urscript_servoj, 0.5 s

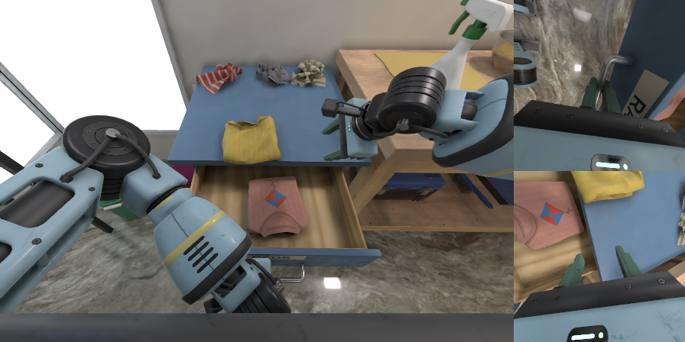R joints 109 50 -76 115 -114 73 -27, 563 -178 222, 46 23 -86, 88 -1 47, 58. L joints 114 -2 -124 124 49 -81 47, 300 -4 23, 34 0 -94, 94 0 34, 12. Torso joints 354. Base. Head 0 52. Camera 208 0 569, 62 0 -79, 0 -100 0
servoj([1.9022, 0.8661, -1.3329, 2.0089, -1.9949, 1.2765, -0.4707]) # right
rq_move(121) # right
servoj([1.9893, -0.0299, -2.1624, 2.1699, 0.8551, -1.4194, 0.8281]) # left
rq_move(228) # left
set_torso([0.354])
set_base([0.000, 0.000, 0.0000])
set_head([0.0000, 0.9062])

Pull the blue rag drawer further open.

servoj([1.9022, 0.8672, -1.3326, 2.0101, -1.9949, 1.2764, -0.4704]) # right
servoj([1.9699, -0.0488, -2.1620, 2.1911, 0.8483, -1.4486, 0.8634]) # left
rq_move(255) # left
